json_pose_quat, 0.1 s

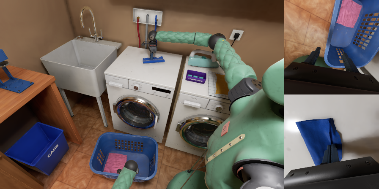R 736 -784 869, 0 1 -100, 56 -83 -1, 1. L 544 61 390, 4 -19 -98, 27 -94 20, 71. Camera 365 422 1549, 26 -69 -68, -93 -38 3
{"right": {"position": [0.736, -0.784, 0.869], "rotation": [0.003, -0.957, -0.292, -0.001], "gripper": 0.001}, "left": {"position": [0.544, 0.061, 0.390], "rotation": [0.099, 0.986, 0.136, 0.006], "gripper": 0.071}}

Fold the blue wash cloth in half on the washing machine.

{"right": {"position": [0.739, -0.787, 0.874], "rotation": [0.002, -0.956, -0.293, -0.001], "gripper": 0.000}, "left": {"rotation": [0.100, 0.986, 0.136, 0.006]}}
